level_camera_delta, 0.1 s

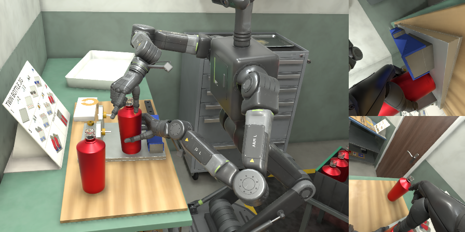R -140 535 1036, -12 98 -17, -55 -21 -81, 72, tips 15 -12 123, 15 106 124, 6 44 74, -10 40 66, -22 39 59. L -137 664 1116, -95 30 -8, 7 -3 -100, 69, tips 16 -4 125, 21 -90 128, 4 -86 126, -13 -89 122, -27 -102 103. Base. Camera 762, 2 46 89, 100 -5 0

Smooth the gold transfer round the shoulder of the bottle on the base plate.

R500501500500500500499t500500500i500500500m500500500r500500500l500500500 L500500500500500500485t500450491i499524500m500523494r500501499l500500500 B500500500
